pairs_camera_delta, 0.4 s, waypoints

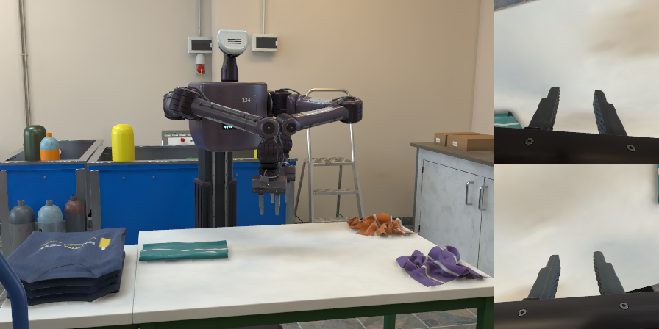R 75 155 1746, 3 93 36, -99 -2 12, 39. L 118 128 1913, -4 99 -15, 99 2 -13, 40. Base. Camera 1349, 0 -99 -16

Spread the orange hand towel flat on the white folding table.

R: position x=+2 y=-1 z=+2 rotation rx=-0.1 ry=-0.1 rz=+0.3 grip=+1 | L: position x=+3 y=+0 z=+2 rotation rx=-0.1 ry=+0.0 rz=+0.1 | base forward=+17 left=+100 turn_left=+10.5
